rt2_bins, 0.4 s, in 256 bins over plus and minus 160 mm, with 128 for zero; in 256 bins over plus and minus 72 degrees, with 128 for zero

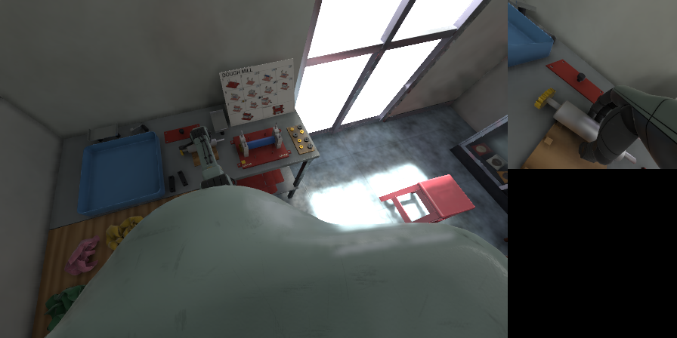R 769 41 834, 0 0 -100, 100 -1 0, 51, tips 20 21 148, 31 91 150, 8 92 150, -13 49 79. Base. Camera 90 -21 1751, 43 -16 -89, -34 -94 0

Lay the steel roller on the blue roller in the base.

0 128 128 128 128 128 128 152 128 130 128 128 124 128 128 125 128 128 128 128 128 128 128
